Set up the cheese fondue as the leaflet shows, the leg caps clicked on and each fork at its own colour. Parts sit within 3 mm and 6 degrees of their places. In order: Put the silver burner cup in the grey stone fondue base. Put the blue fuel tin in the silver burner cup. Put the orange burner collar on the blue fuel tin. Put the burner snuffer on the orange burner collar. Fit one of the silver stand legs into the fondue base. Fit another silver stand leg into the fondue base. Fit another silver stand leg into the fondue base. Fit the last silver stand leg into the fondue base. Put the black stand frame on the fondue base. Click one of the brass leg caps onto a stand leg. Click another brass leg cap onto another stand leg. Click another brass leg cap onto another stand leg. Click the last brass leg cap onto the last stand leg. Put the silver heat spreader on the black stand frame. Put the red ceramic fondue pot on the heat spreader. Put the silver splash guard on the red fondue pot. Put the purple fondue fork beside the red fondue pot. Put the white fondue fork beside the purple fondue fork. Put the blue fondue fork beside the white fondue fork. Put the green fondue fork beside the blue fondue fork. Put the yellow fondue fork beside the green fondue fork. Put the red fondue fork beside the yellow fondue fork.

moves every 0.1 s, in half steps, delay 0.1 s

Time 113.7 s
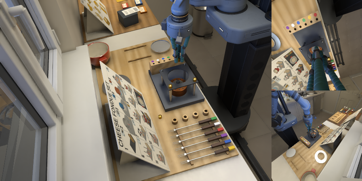C547 R526671449499600500583501555014e545560491

R523530513
R508522506
R502512502e498510500
hold
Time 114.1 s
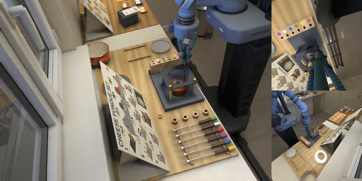C547 R532677453500600500583500555014e546560490

hold
hold
R500500498
hold
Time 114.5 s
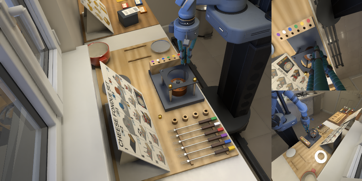C547 R532677453500600500583500555014e546561491

hold
R500506500
R500512500
R500516500
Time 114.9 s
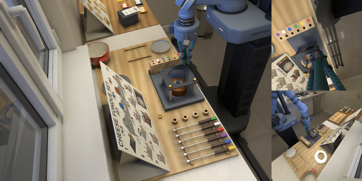C547 R532678453500600500583500555014e546561490

R500516500
R500516500
R500514500
R500510500
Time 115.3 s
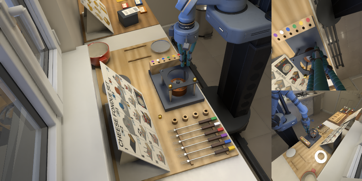C547 R532681453500600500583500555014e545563488

R500512502
R500508502
R500500500500500500500
hold
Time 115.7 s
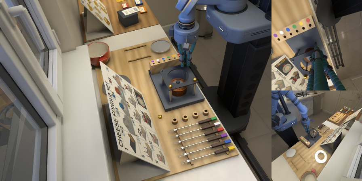C547 R532681453500600500583500555014e545563488

hold
R500500498500500500514
hold
hold
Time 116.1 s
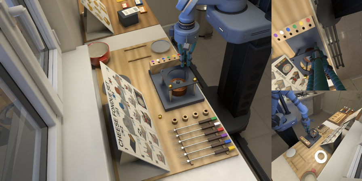C547 R532681453500600500583500555018e545563488

hold
hold
hold
R500488500
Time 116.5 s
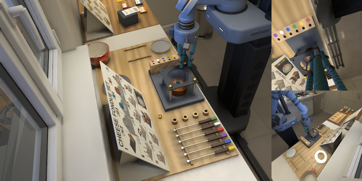C547 R532681453500600500583500555028e545563488

R500474500
R498458496
R493446490
R481444473
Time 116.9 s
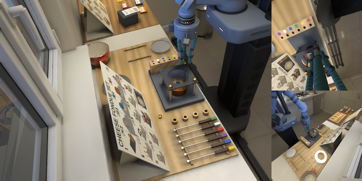C547 R532674452500600500583500555028e546561491

R470452455
R457466434
R448480419
R443496413
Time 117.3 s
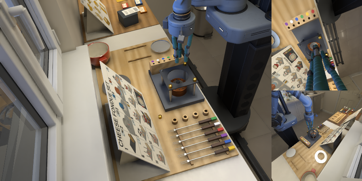C547 R524665441500600500583500555029e544560489

R441508413
R442524415
R446538419
R448552421
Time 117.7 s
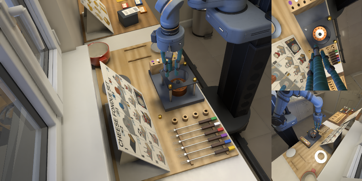C547 R512668423501600501583499555028e536568471

R450562424
R452568430
R457572438496498502500
R468578454
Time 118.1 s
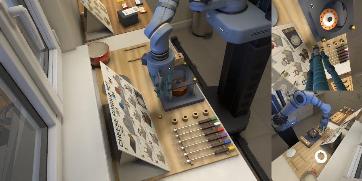C547 R501681407501600501583498555028e528582454

R480584469
R491580484
R496572494
R498552500
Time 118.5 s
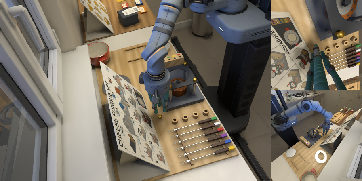C547 R498698401501600501583499556028e524595445

R500534500
R500516500
hold
hold
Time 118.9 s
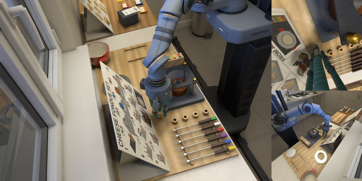C547 R498704401500600500583500556029e523600444

hold
hold
R500504500500496500500
R498510502500492500500
R498520502500488500500
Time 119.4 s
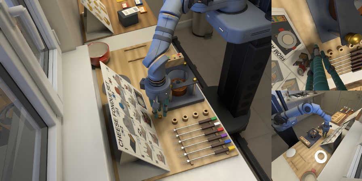C547 R498705401500600500582500557029e523600444

R498528502500488500500
R500526500
R500518500
R500510500
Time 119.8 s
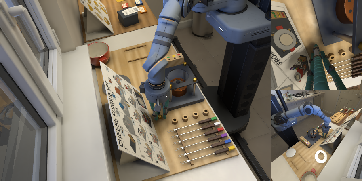C547 R497710401500600500578500563029e522603443

hold
hold
R500500500500500500471
hold
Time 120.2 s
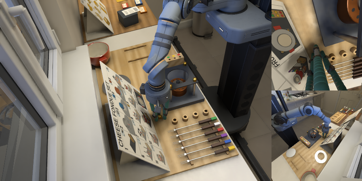C547 R497711402500600500578500562029e522604443

hold
hold
hold
hold
